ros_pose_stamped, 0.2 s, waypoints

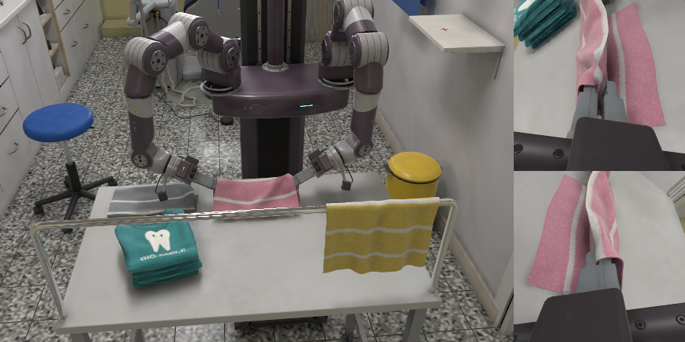R 364 -216 871, 21 89 -40, 75 11 65, 2. L 362 -3 865, 20 -89 -41, -75 13 -64, 10. Base. Camera 1493 -202 1696, -82 7 -57, 9 100 -1
right_pose: {position: {x: 0.3640, y: -0.2161, z: 0.8710}, orientation: {x: -0.409, y: -0.731, z: -0.526, w: 0.148}}
right_gripper: {position: 0.0020}
left_pose: {position: {x: 0.3618, y: -0.0025, z: 0.8651}, orientation: {x: 0.405, y: -0.735, z: 0.522, w: 0.152}}
left_gripper: {position: 0.0096}
base: {forward: 0.0000, left: 0.0000, turn_left: 0.000}

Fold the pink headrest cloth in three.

right_pose: {position: {x: 0.3521, y: -0.2171, z: 0.8610}, orientation: {x: -0.398, y: -0.754, z: -0.507, w: 0.126}}
right_gripper: {position: 0.0000}
left_pose: {position: {x: 0.3496, y: -0.0014, z: 0.8570}, orientation: {x: 0.392, y: -0.758, z: 0.503, w: 0.135}}
left_gripper: {position: 0.0046}
base: {forward: 0.0000, left: 0.0002, turn_left: 0.000}
